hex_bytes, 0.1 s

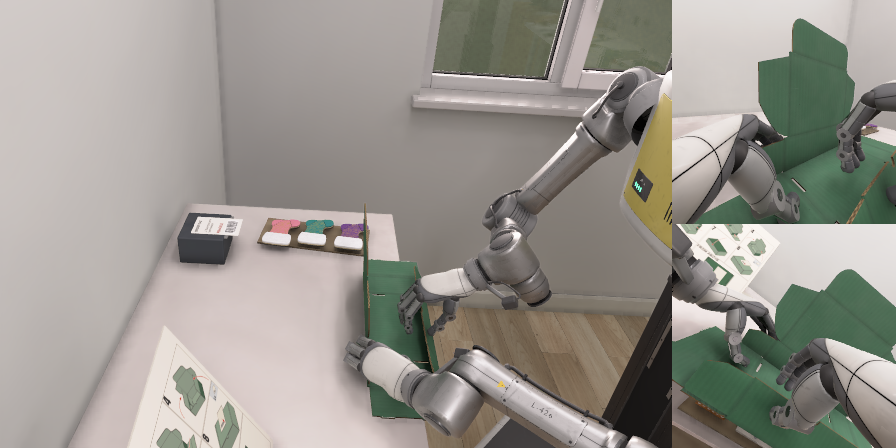R 216 745 812, -21 98 1, -98 -21 2, 31, tips 15 26 134, 25 73 135, 7 73 135, -11 74 131. L 131 770 750, 2 69 72, 90 31 -31, 61, tips 13 -14 130, 25 -92 135, 6 -92 135, -11 -92 131. Base. Camera 1598, 3 53 85, 100 -6 0

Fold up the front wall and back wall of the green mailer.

7FE81F831800800800DAE8008008008008008008008008008008008008008008008008008004E6800800800800800800800800800800800800800800800
